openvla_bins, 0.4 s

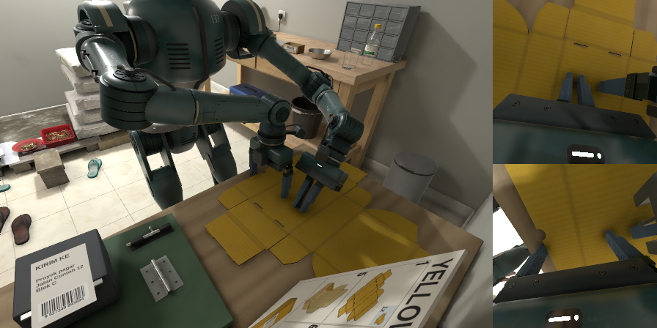R 60 49 705, -1 83 56, 64 43 -64, 110. L 134 100 633, -46 87 16, -64 -46 61, 11. Base. Camera 1286, 3 -81 -59

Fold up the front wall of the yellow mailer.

128 116 121 114 136 117 231 128 128 128 128 128 128 27 128 128 128
